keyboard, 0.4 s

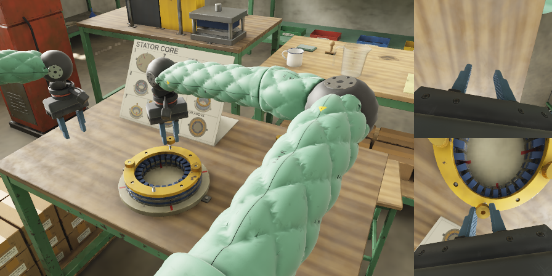R -128 581 872, 1 100 0, -94 1 -33, 25. L -422 561 897, 1 100 0, -72 1 -70, 44. Base. Camera 677, -2 56 83, 100 3 0

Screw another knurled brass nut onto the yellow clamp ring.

R> a3 q1 x9
